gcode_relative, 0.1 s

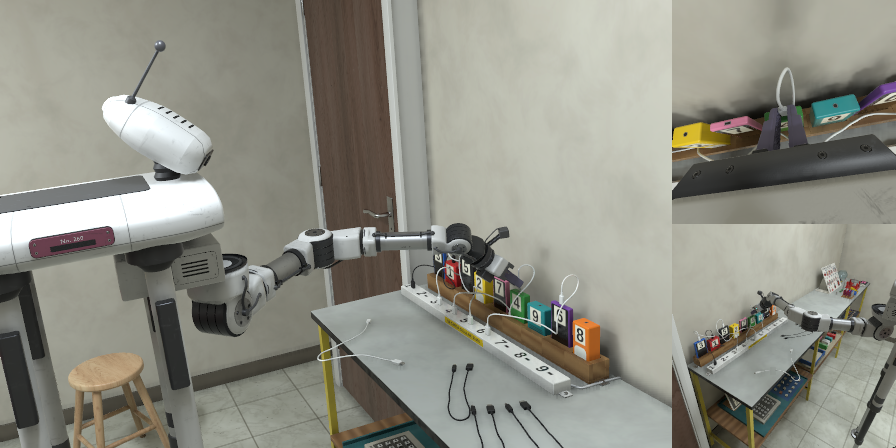R 1031 71 163, 74 0 -67, 0 -100 1, 11. Base. Camera 29 -1390 822, 32 91 -26, 93 -35 -10

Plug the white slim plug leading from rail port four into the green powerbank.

G91 G1 X1.2 Y1.9 Z-0.9 A0.1 B1.0 C0.0 S0.0
